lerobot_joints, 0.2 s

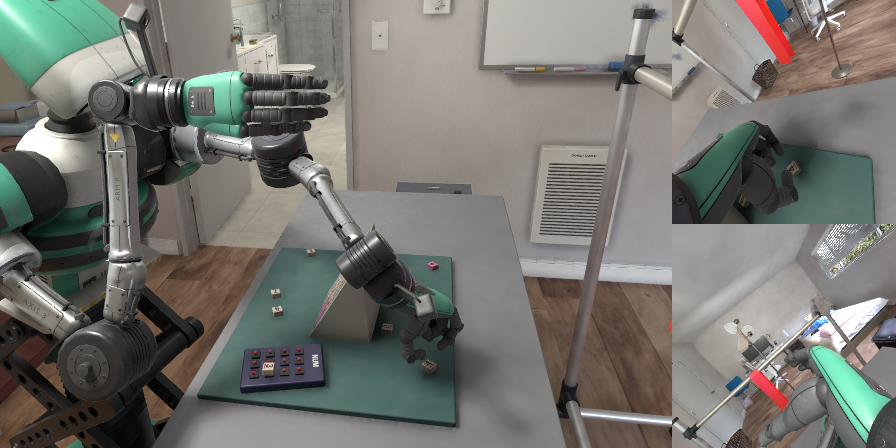R joints 64 2 -25 133 5 -90 99, 498 8 440, 55 83 -13, 84 -53 15, 96, tips 15 -12 123, 21 106 124, 4 106 125, -13 107 122, -28 104 102. L joints 103 -1 -105 46 65 -89 106, 679 50 36, 1 0 -100, -57 -82 0, 13, tips 17 -27 106, 17 -67 108, 6 -43 74, -10 -40 66, -21 -39 59. Torso joints 176. Camera 837 -592 575, -39 81 -43, 91 42 -4
{"right_j1.pos": 63.7, "right_j2.pos": 1.7, "right_j3.pos": -25.1, "right_j4.pos": 133.2, "right_j5.pos": 5.0, "right_j6.pos": -90.5, "right_j7.pos": 98.9, "right_grip.pos": 100, "right_thumb_x.pos": 15.0, "right_thumb_y.pos": -12.0, "right_thumb_z.pos": 123.1, "right_index_x.pos": 21.1, "right_index_y.pos": 105.7, "right_index_z.pos": 124.2, "right_middle_x.pos": 4.0, "right_middle_y.pos": 106.3, "right_middle_z.pos": 125.3, "right_ring_x.pos": -12.5, "right_ring_y.pos": 106.7, "right_ring_z.pos": 121.6, "right_little_x.pos": -28.1, "right_little_y.pos": 104.4, "right_little_z.pos": 102.2, "left_j1.pos": 103.0, "left_j2.pos": -1.3, "left_j3.pos": -105.2, "left_j4.pos": 46.1, "left_j5.pos": 64.9, "left_j6.pos": -88.6, "left_j7.pos": 105.6, "left_grip.pos": 14, "left_thumb_x.pos": 17.5, "left_thumb_y.pos": -26.9, "left_thumb_z.pos": 106.2, "left_index_x.pos": 17.3, "left_index_y.pos": -66.9, "left_index_z.pos": 108.1, "left_middle_x.pos": 6.5, "left_middle_y.pos": -43.1, "left_middle_z.pos": 74.0, "left_ring_x.pos": -9.7, "left_ring_y.pos": -40.1, "left_ring_z.pos": 66.0, "left_little_x.pos": -21.4, "left_little_y.pos": -39.2, "left_little_z.pos": 59.3, "t1.pos": 176.5}

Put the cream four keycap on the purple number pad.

{"right_j1.pos": 63.7, "right_j2.pos": 1.7, "right_j3.pos": -25.1, "right_j4.pos": 133.2, "right_j5.pos": 5.0, "right_j6.pos": -90.4, "right_j7.pos": 98.9, "right_grip.pos": 100, "right_thumb_x.pos": 14.9, "right_thumb_y.pos": -12.0, "right_thumb_z.pos": 123.1, "right_index_x.pos": 21.1, "right_index_y.pos": 105.6, "right_index_z.pos": 124.2, "right_middle_x.pos": 3.9, "right_middle_y.pos": 106.3, "right_middle_z.pos": 125.3, "right_ring_x.pos": -12.6, "right_ring_y.pos": 106.7, "right_ring_z.pos": 121.6, "right_little_x.pos": -28.1, "right_little_y.pos": 104.3, "right_little_z.pos": 102.2, "left_j1.pos": 101.9, "left_j2.pos": -1.5, "left_j3.pos": -105.4, "left_j4.pos": 46.2, "left_j5.pos": 64.3, "left_j6.pos": -88.0, "left_j7.pos": 106.5, "left_grip.pos": 14, "left_thumb_x.pos": 17.4, "left_thumb_y.pos": -26.3, "left_thumb_z.pos": 106.4, "left_index_x.pos": 17.3, "left_index_y.pos": -66.9, "left_index_z.pos": 108.0, "left_middle_x.pos": 6.5, "left_middle_y.pos": -43.1, "left_middle_z.pos": 73.3, "left_ring_x.pos": -9.7, "left_ring_y.pos": -40.0, "left_ring_z.pos": 66.0, "left_little_x.pos": -21.2, "left_little_y.pos": -39.2, "left_little_z.pos": 59.4, "t1.pos": 176.5}
